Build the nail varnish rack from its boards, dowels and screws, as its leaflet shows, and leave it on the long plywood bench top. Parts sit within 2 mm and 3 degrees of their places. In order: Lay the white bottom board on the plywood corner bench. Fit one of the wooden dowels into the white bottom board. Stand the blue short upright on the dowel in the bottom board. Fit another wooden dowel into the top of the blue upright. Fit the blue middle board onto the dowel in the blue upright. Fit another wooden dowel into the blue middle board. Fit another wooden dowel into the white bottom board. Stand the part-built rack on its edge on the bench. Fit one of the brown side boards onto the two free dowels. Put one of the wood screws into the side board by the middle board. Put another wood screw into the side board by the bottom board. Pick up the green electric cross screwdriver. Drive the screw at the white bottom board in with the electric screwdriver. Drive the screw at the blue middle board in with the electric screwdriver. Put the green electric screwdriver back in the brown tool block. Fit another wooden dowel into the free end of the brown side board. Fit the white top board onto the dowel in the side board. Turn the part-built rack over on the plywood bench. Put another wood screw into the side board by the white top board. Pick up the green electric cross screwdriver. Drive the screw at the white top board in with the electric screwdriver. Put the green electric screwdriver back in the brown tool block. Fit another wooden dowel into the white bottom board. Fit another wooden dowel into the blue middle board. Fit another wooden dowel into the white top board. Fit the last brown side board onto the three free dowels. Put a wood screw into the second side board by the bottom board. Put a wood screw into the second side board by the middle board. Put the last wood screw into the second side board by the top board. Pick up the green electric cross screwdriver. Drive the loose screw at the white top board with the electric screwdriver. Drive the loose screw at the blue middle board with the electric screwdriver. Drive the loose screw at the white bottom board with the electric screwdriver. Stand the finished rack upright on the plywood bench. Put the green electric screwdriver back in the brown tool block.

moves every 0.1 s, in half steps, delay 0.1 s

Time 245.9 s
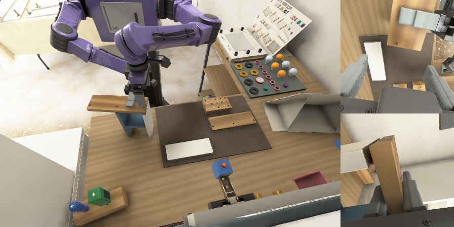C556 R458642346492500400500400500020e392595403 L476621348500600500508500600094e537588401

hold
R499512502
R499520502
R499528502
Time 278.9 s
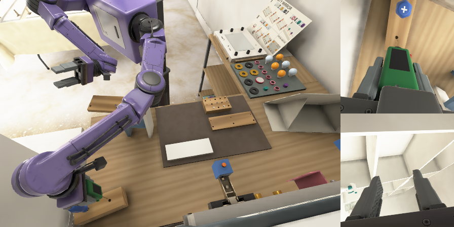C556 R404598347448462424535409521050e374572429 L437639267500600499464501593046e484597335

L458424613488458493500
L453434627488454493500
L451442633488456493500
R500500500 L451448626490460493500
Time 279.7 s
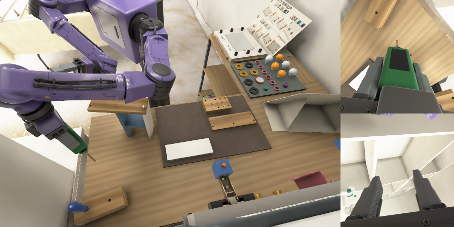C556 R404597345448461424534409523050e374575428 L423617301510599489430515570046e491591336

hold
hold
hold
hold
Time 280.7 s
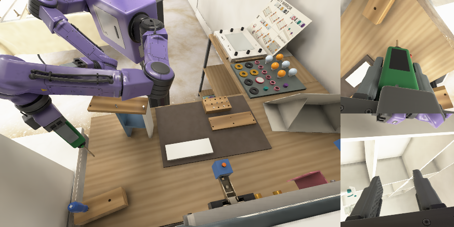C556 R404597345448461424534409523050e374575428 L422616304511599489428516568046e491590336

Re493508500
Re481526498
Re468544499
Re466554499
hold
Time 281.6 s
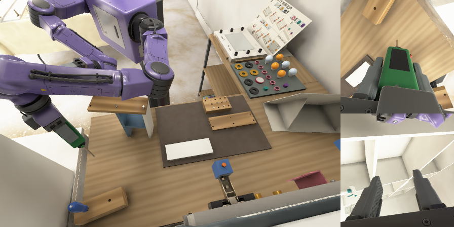C556 R404597345448462424534409523050e368583428 L422616304511599488428516568046e491590336

B500500512
B500500526
B500500541
L507498500499498502500 B500500554
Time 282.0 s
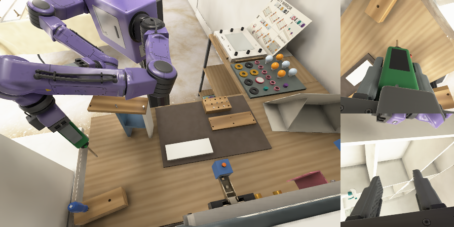C556 R408597344451461422533409524050e369583426 L427616303512599489426516565046e495590337

R507498500 B500500564
L506498502 B500500571
R503498502 B500500575
L500496503 B500500577
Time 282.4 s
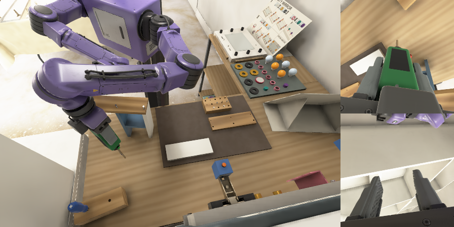C556 R430597338465461414529409529050e378583412 L456616301513599491415516551046e517590347

R500500503 L500496503 B500500576
B500500572
B500500564
B500500554
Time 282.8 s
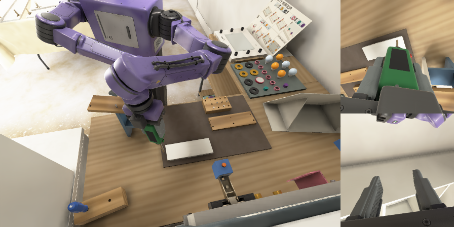C556 R458597337485461409522409535050e391583397 L492616306515599494406516531046e541590364

B500500542
R494498501 L493496500 B500500528
B500500513
R493498500 L491498498
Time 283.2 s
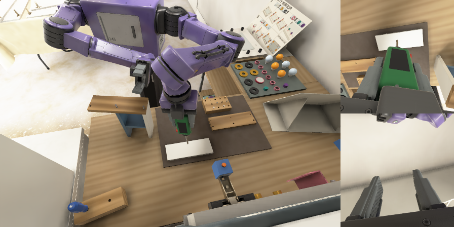C556 R475597339497461408517409538050e400583390 L512616313515599495403516519046e553590377

R493500500
hold
hold
hold
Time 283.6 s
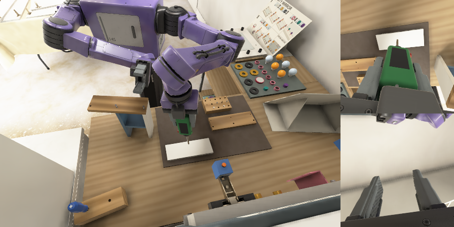C556 R475597338497461408517409538050e400583389 L512616313516599496403516518047e553590377

R510510507502494491500 L489488512500510500500
R517522510502488481500 L476480519502518501500
R524534515502482474500 L460470527503528502500
R527542520503480470500e506554495 L450464530503532502500
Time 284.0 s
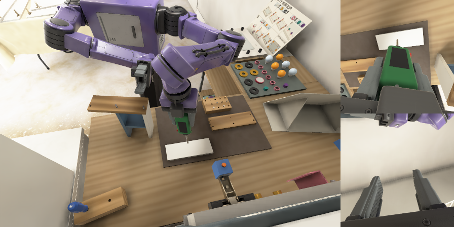C556 R476598339498462407512408537050e400584389 L510615314515599495404516522046e553590377

R532558531506474462500e500582493 L431450526502542504500
R535576544509470452500e497616498 L409434522501550506500e463452482
R528594559509466442500e492642507 L391422516500558507500e450440480
R519606572511466436500e487660520 L382416514498562509500e441436478
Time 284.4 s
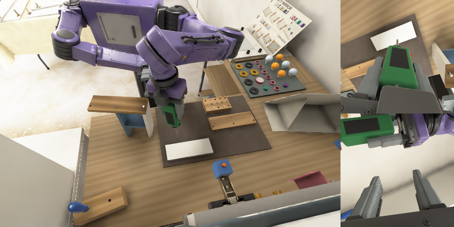C556 R481607344503465406487407534050e401596388 L500608318511599494411513544046e550585375

R499616582513470430500e478664536 L391418529501564508500e447438488
R481620588514476428500e473656550 L404424551504566508500e461444496
R463622587517482428500e467638558 L425436584508564506500e483448510
R448624583517486428500e464612555 L443452610509562504500e500458517
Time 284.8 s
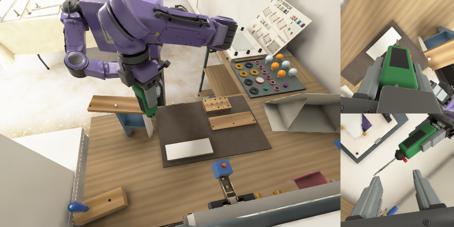C556 R482626356507470405447418522050e398623393 L481595322504600492432509573046e541574372

R434624575518492429500e453604562 L462478621513556502500e517472520
R421624569520496430500e447590565 L475506616514546501500e526490519
R414624558520498433500e442574561 L488528583510530500500
R407624548521500436500e435562561 L496540549507516500500
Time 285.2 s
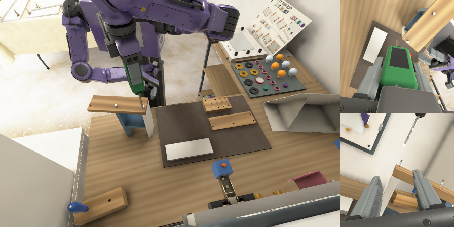C556 R472647369503479402417446510050e391642403 L473589340500600497460503592046e542569375

R403626533519504437500e434546551 L500532520
R402624517520506440500e432536547 L501518506
R407612491518508446500e444510521
R418594466515506456500
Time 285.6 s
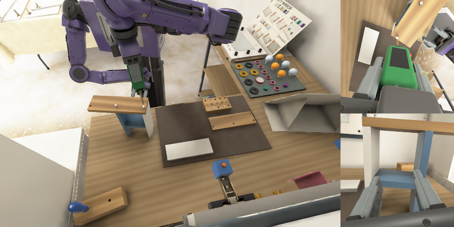C556 R457668376496491400402479506050e380650412 L473595346500600500467500594046e545572376

R441562448510506470500
R465534444
R486514459503502492500
hold
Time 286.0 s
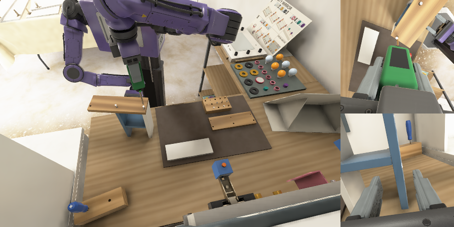C556 R445681369492499400400499508050e374647410 L472595346500600500467500594046e545572375

hold
R499498502
hold
hold
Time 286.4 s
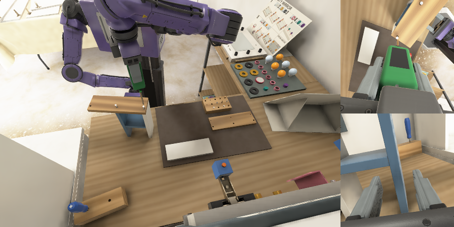C556 R445681366492500400400500508050e374646408 L473595347500600500467500594046e545572375

hold
hold
R501500498 L502498501
hold
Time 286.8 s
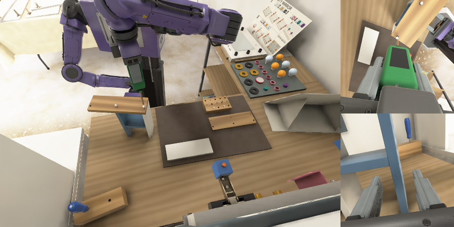C556 R445681366492500400400500508050e374646408 L473595346500600500467500594046e545572375

hold
R502500501
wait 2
L499498502
R498500489
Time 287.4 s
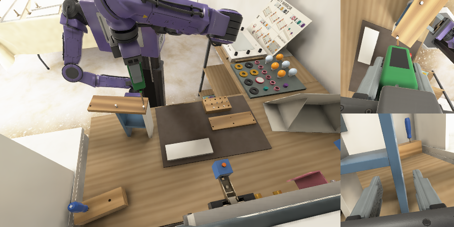C556 R445681366492500400400500508050e374646408 L473595346500600500467500594046e545572376

R496500465
R494500441
R492500424
R491498421
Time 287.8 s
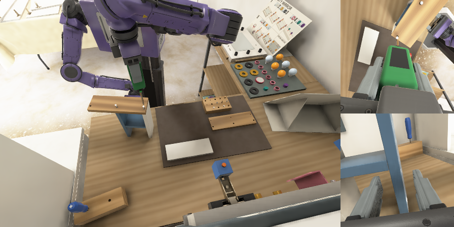C556 R444681360492500400400500508050e375643406 L473595346500600500467500594046e545572376

R492498427
R495498444
hold
hold
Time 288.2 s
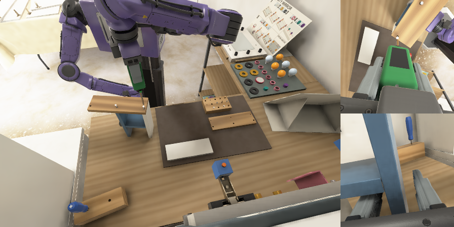C556 R443681348492500400400500508050e375639403 L473595346500600500467500594046e545572376

hold
R500500500
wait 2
R499500502500500500460
R499500502500500500460
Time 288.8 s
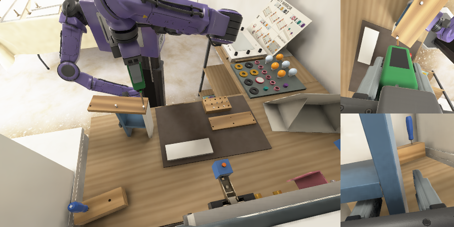C556 R443681347492500400400500508050e376639402 L473595346500600500467500594046e545572376

R499500502500500500467
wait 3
L499502502499500502500
L497504500
L497504500
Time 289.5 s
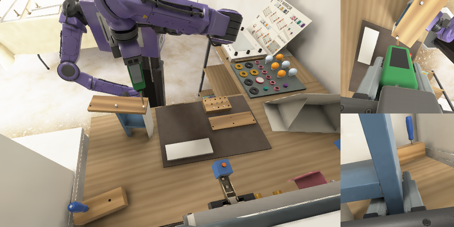C556 R443681347492500400400500508020e375639402 L473595346500600500467500594046e545572376

L497500500499500502500
hold
L499498502
hold
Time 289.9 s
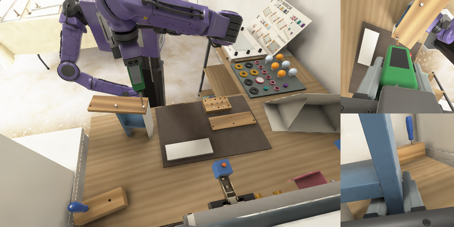C556 R443681347492500400400500508020e375639402 L472596346499600499467500594046e545573375

hold
L500502500
L500508500
L500512500
L499512502
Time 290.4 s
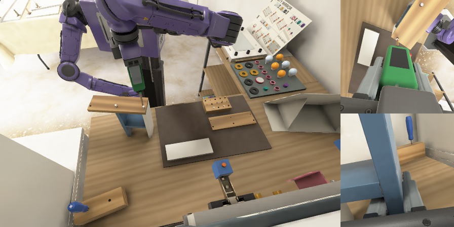C556 R443681347492500400400500508020e375639402 L472597346498600499467500594046e545574375

L499514502
L497516500
L500514500
hold
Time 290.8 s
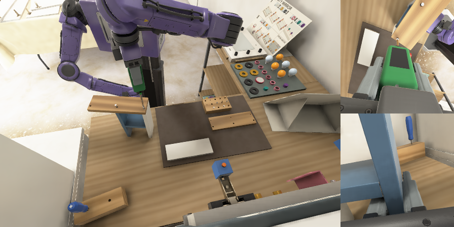C556 R443681347492500400400500508020e376639402 L472598347499600499467501594046e546574375

L500514497
hold
hold
L498518499
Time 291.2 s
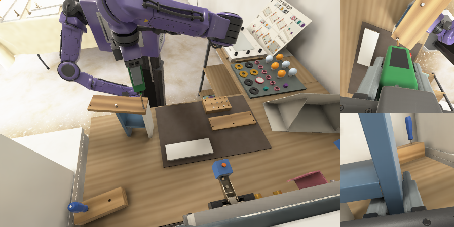C556 R443681347492500400400500508020e376639402 L472598347499600499466501594046e546575375

L498522499
L498524499
hold
hold
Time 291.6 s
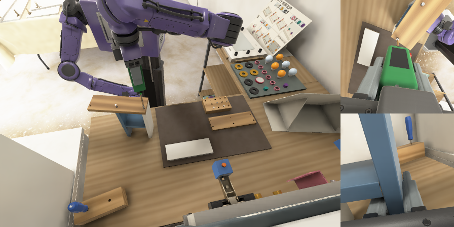C556 R443681348491500400400500509020e376639402 L472598347499600498466501594046e546575375

hold
L499522494
hold
L498522496
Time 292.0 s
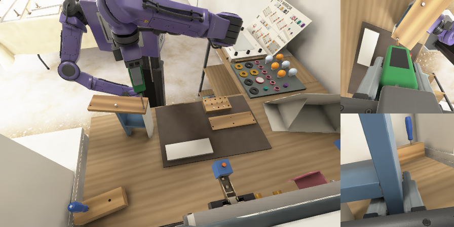C556 R443681348491500400400500509020e376639402 L472599347499600498466501594046e546575375

L500522497
L500522497
hold
L498522496
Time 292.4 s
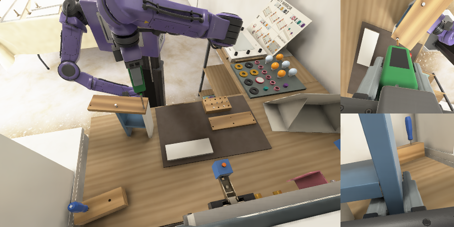C556 R443681348491500400400500509020e376639402 L472599347499600498466501594046e546575375

hold
L498522496
hold
hold
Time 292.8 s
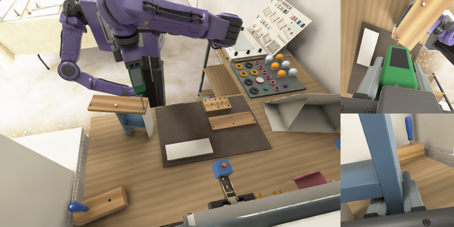C556 R443681348491500400400500509020e376639402 L472600347499600498466501594046e546575375

hold
L500520497
L500520497
L500520497
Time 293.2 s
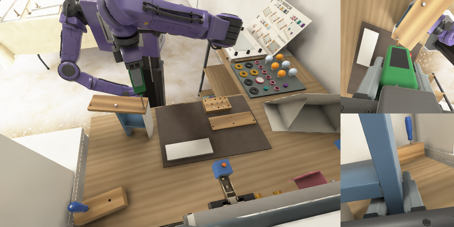C556 R443681348491500400400500509020e376639402 L472600347499600499466501594046e546576375

hold
L498520496
L498520496
hold
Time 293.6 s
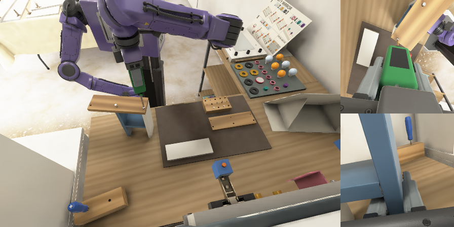C556 R443681348491500400400500509020e376639402 L472600347499600498466501594046e546576375

L500520497502504501500
L500520497
L500520497
hold
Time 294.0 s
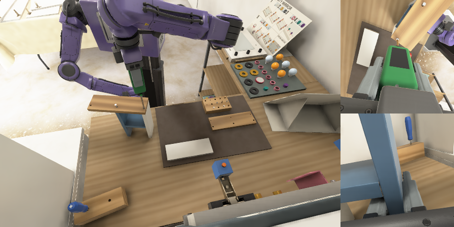C556 R443681348491500400400500509020e376639402 L472601347499600498466501594046e546576375

L498522496
hold
hold
hold
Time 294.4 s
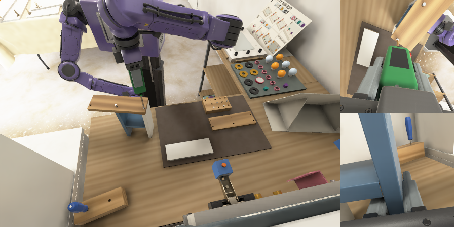C556 R443681348491500400400500509020e376639402 L472601347499600498466501594046e546576375

L500522497
hold
hold
hold
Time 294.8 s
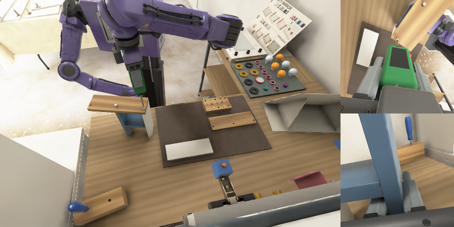C556 R443681348491500400400500509020e376639402 L472601347499600498466501594046e546576375

L498522496
hold
L498522496
hold
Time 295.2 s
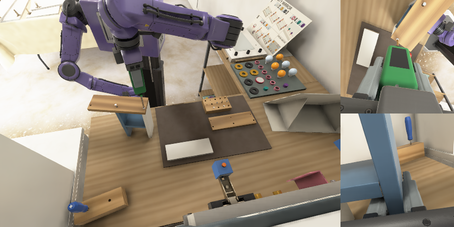C556 R443681348491500400400500509020e376639402 L472601347499600498466501594046e546576375

L500522497
hold
L500522497
hold
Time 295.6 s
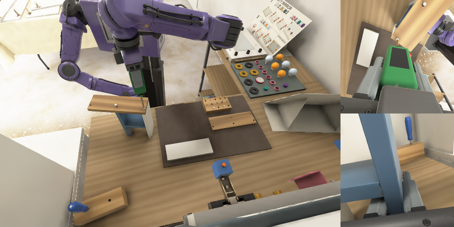C556 R443681348491500400400500509020e376639402 L472602347499600498466501594046e546577375

L499524494
hold
hold
L500524497
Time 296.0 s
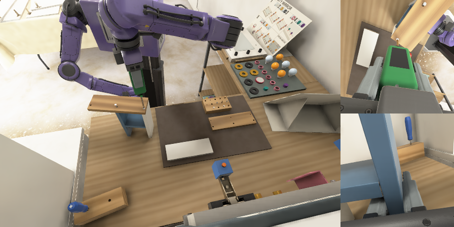C556 R443681348491500400400500509020e376639402 L472602347499600499466501594046e546577375

hold
L500524497
hold
hold
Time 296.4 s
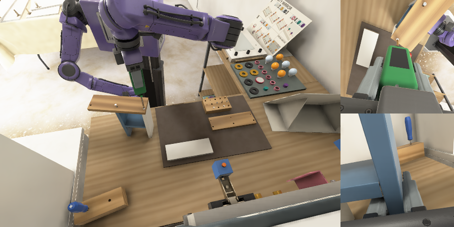C556 R443681348491500400400500509020e376639402 L472602347499600498466501594046e547577375

hold
hold
L498524496
hold
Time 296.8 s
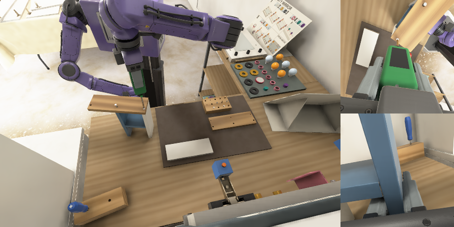C556 R443681348491500400400500509020e376639402 L472602347499600498465501594046e547577375

hold
hold
hold
hold
hold
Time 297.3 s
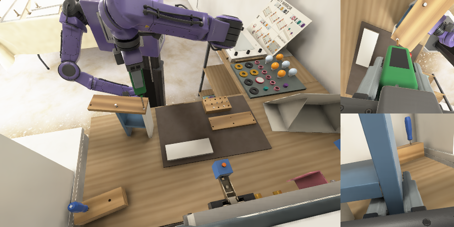C556 R443681348491500400400500509020e376639402 L472602347499600498465501594046e546577375

L499512494
L498498496
L498474496
L490450500
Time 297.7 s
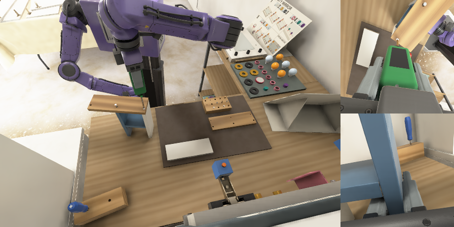C556 R443681348491500400400500509020e376639402 L472602347499600499466501594046e546577375

L466432505
L437430511
L399442512
L372458514
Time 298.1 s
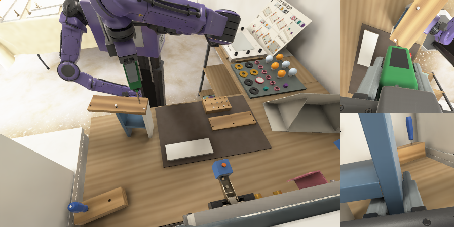C556 R443681347492500400400500508020e375639402 L468593347498600500467500595046e541571374

L372484514
L389510515
L428534509
L464546505
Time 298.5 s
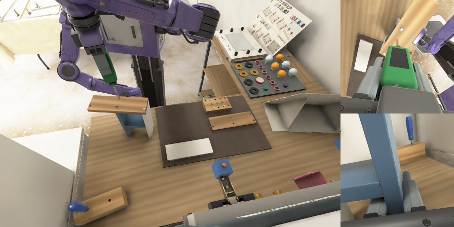C556 R443681347492500400400500508020e376639402 L448589349499600499467500595046e523566369

L489536502
hold
hold
hold
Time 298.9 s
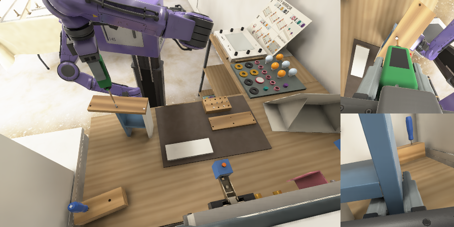C556 R443681347492500400400500508020e375639402 L443595349498600499467500595046e520570367

hold
L500504500
L501512498501500498500
L501516498
L500518500
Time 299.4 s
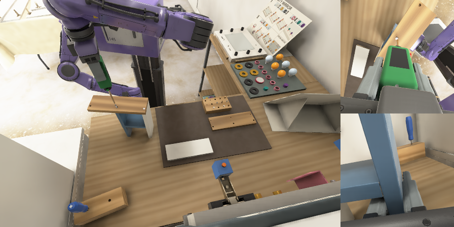C556 R443681347492500400400500508020e375639402 L443596349499600499467500595046e520571366

L500516500
L500518500
L500518500
hold
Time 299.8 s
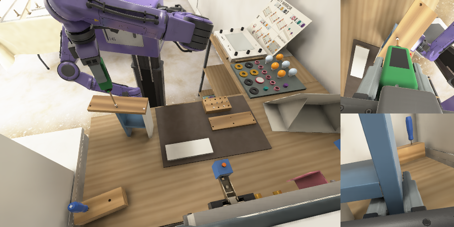C556 R443681347492500400400500508020e375639402 L443597349499600499467500595046e521572366

hold
hold
L500516497
L501520498
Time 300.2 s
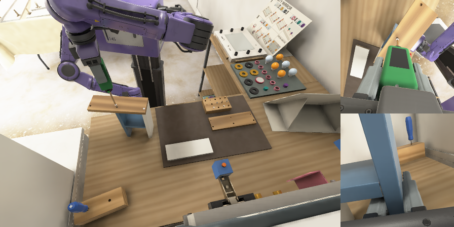C556 R443681347492500400400500508020e376639402 L443598349499600499467500594046e521572366

L501522498
L498524499
L500524497
hold
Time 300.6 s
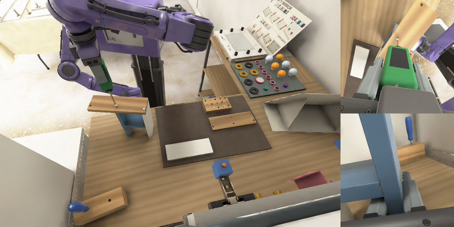C556 R443681347491500400400500509020e376639402 L443598349499600499467501594046e521572366

L500524497
hold
L500524497
hold
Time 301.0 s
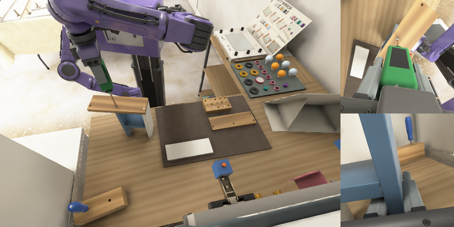C556 R443681347491500400400500509020e376639402 L443599349499600499467501594046e521572366

hold
L498524499
hold
hold
